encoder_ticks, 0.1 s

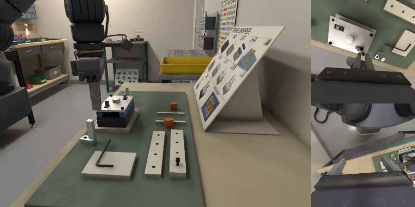R joints -48 -4 -9 113 -16 84 43, 273 -121 320, 0 0 -100, 0 100 0, 110. L joints 25 33 35 117 -52 51 -107, 399 200 84, 0 0 -100, 47 -88 0, 12. Torso joints 535. Base. Camera 693 -208 266, -29 89 -36, 95 31 -1
1501,2006,1949,3336,1866,3002,2537,110,2333,2427,2441,3377,1453,2629,830,12,535,0,0,2048

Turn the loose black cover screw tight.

1501,2006,1949,3336,1866,3002,2537,110,2268,2413,2367,3373,1489,2603,1155,12,535,0,0,2048
